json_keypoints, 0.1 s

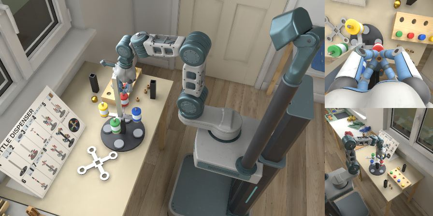R 560 -15 261, 15 1 -99, -60 -79 -10, 11, tips 0 -14 157, 15 0 156, 0 16 157, -15 0 157. Base. Camera 136 819 1281, 16 -60 -78, -96 -29 2
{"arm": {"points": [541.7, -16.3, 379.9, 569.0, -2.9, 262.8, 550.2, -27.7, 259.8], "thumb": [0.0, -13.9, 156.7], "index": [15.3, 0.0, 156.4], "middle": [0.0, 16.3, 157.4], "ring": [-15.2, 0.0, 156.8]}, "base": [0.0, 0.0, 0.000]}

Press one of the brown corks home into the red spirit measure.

{"arm": {"points": [542.5, -13.7, 380.1, 566.5, -4.4, 262.4, 554.3, -20.6, 260.4], "thumb": [0.0, 10.0, 141.7], "index": [-18.2, 0.0, 131.9], "middle": [0.0, -20.6, 130.0], "ring": [19.8, 0.0, 131.3]}}
